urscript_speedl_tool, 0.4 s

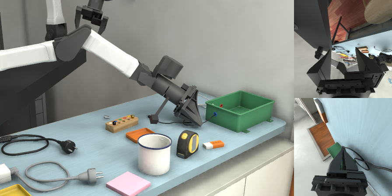R 178 493 1145, 84 48 -25, -24 75 62, 1. L -235 298 1527, -19 77 -60, 96 28 6, 75. Camera 514, 1 34 94, 100 -2 0

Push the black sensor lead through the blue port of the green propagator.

speedl(in_tool([-0.003, -0.007, -0.005, 0.01, -0.01, -0.02]), a=5) # right
rq_move(255) # right
speedl(in_tool([0.000, 0.000, 0.000, 0.00, 0.00, 0.00]), a=5) # left
rq_move(0) # left
